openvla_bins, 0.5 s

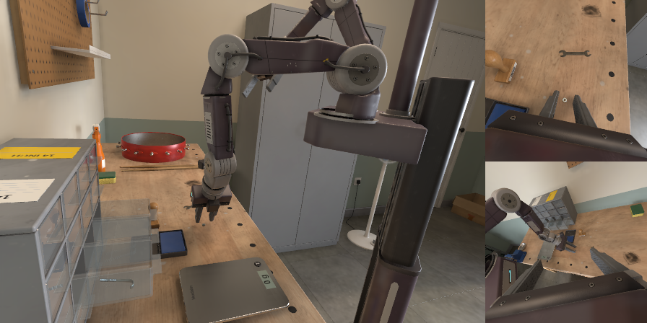R 52 -258 977, -46 78 -43, -69 -1 72, 110. L -123 180 869, -25 67 70, 93 -2 36, 34. Camera 467, 9 -95 -29

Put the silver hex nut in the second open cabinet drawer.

128 128 128 128 128 128 255 125 134 132 126 151 135 79
